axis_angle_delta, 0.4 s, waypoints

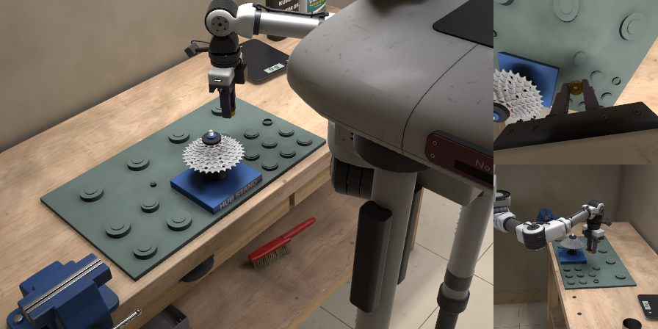R 699 -121 120, 1 1 -100, 50 -87 0, 24. Base. Camera -149 628 840, 57 -54 -62, -71 -70 -6

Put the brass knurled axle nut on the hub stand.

position: -4.5 7.3 5.0; rotation: -0.02 0.01 1.00 25.6; gripper: 0.8
base: 0.0 0.0 0.0
